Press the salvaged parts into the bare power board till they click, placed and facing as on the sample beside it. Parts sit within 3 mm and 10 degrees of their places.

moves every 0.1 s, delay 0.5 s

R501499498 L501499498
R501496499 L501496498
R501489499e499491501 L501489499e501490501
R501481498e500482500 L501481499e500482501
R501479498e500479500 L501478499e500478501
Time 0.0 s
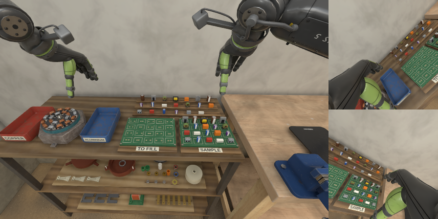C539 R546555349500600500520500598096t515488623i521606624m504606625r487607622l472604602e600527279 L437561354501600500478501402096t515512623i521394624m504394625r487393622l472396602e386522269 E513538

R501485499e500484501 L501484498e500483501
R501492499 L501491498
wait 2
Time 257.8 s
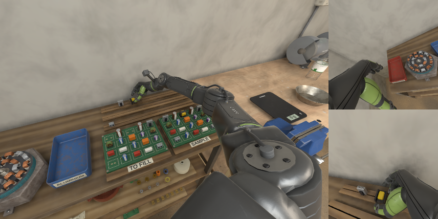C545 R459630408435571471459501591032t515515624i515579625m506544574r490540566l478540559e548585343 L362557248500600501567500425096t515512623i521394624m504394625r487393622l472396602e402519157 E458543

R501503499
hold
hold
hold
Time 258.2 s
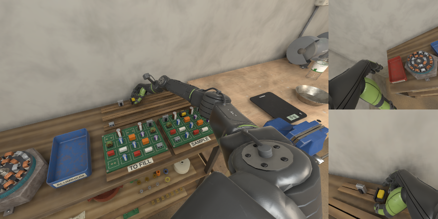C545 R459634409435571471457497590032t515515624i515579625m506544574r490540566l478540559e546588342 L362557248500600501567500425096t515512623i521394624m504394625r487393622l472396602e402519157 E458543

hold
Rt500505500i500495500
hold
Rt500505500i500495500
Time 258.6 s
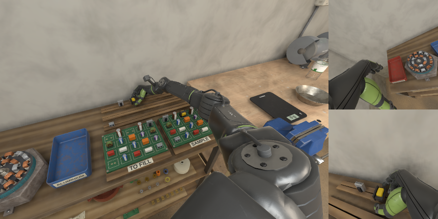C545 R459635409435571472457497590032t515515624i515579625m506544574r490540566l478540559e545589341 L362557248500600501567500425096t515512623i521394624m504394625r487393622l472396602e402519157 E458543

Rt500504500i500495500
Rt500503500i500495500
Rt500503500i500495500
Rt500504500i500495500
Ri500495500
Rt499500500i500499500
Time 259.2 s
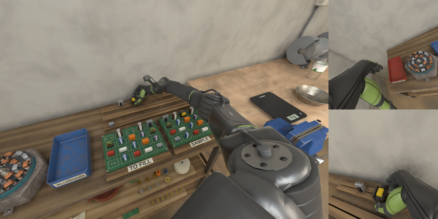C545 R459635409435571472457497590024t515520624i515574625m506544574r490540566l478540559e545589341 L362557248500600501567500425096t515512623i521394624m504394625r487393622l472396602e402519157 E458543

Rt500505499i501494499m500500499r500500499
Rt500511498i501489497m500500497r500500497l501500498
Rt501514497i502486496
Rm500500497r500500497l501501497
Rt501515496i502486496m500500497r500500497
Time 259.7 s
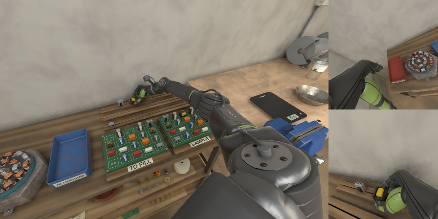C545 R459635409435571472457497590018t515523624i515569626m506544574r490540566l478540559e545589341 L362557248500600501567500425096t515512623i521394624m504394625r487393622l472396602e402519157 E458543

Rm500500497l501500498
Rm500500497r500500497l500500498
Rm500500497l500500498
hold
